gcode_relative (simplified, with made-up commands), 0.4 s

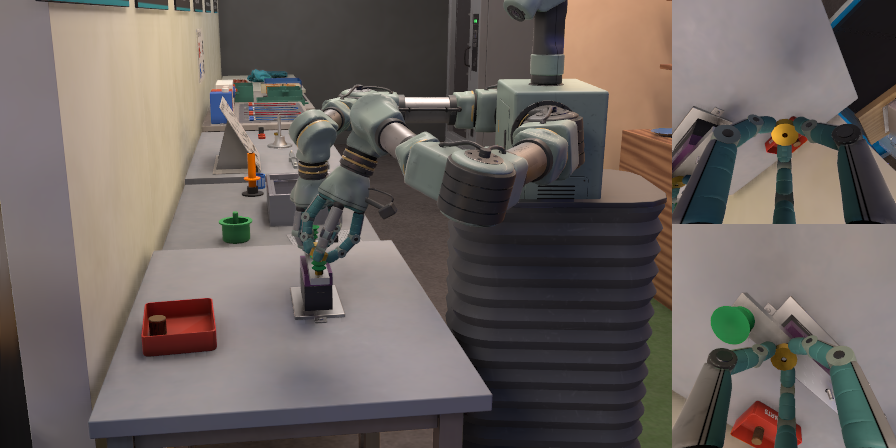R 494 59 116, 2 -10 -99, -42 90 -10, 23, tips 0 -19 146, 18 4 145, -15 14 144. L 448 344 190, 39 12 -91, 1 99 14, 24, tips 0 20 146, 17 -9 146, -18 -10 146. Base. Camera 311 1575 579, 9 -96 -27, -100 -9 -1

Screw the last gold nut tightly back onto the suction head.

T1 G91 G1 X0.1 Y0.4 Z0.2 A-0.1 B0.0 C-0.8 S7.9
T1 M100 (index) -1.1 2.5 0.1
T1 M100 (middle) -2.0 -2.9 0.0
T2 G91 G1 X0.0 Y0.0 Z0.0 A0.0 B0.0 C0.0 S9.0
T2 M100 (thumb) 0.0 -0.6 1.0
T2 M100 (middle) -0.8 1.6 0.0
